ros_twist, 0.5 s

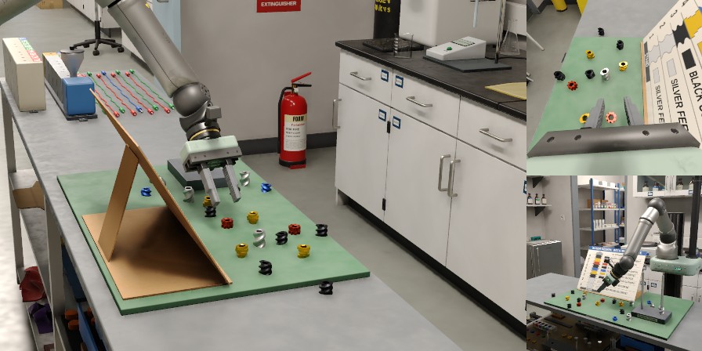R 611 -179 82, 10 -67 -73, -99 -15 0, 35. Base. Camera 97 -1693 661, 35 88 -32, 93 -36 1

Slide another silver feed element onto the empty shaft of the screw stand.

twist: {linear: {x: 0.066, y: -0.167, z: -0.013}, angular: {x: -0.01, y: 0.00, z: 0.04}}
gripper: {position: 0.035}
cmd_vel: {linear: {x: 0.000, y: 0.000}, angular: {z: 0.000}}
